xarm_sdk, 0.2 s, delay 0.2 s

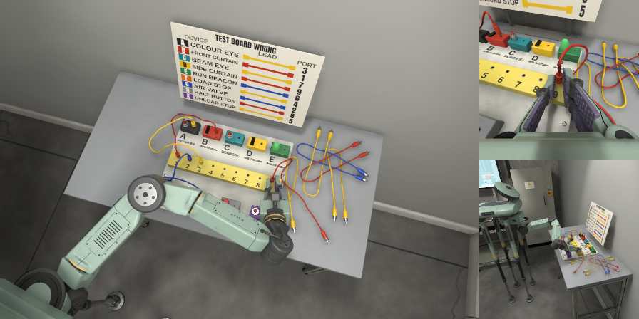R 770 -380 931, 79 34 -51, 42 -91 3, 13. Base. Camera 447 -425 2020, 31 15 -94, 43 -90 -1
arm.set_servo_cartesian([770.0, -379.6, 930.8, 176.8, -59.0, 27.4])
arm.set_gripper_position(95)
base.move(0.0, 0.0, 0.0)

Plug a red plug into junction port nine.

arm.set_servo_cartesian([769.9, -379.8, 921.6, 177.5, -57.9, 26.6])
arm.set_gripper_position(56)
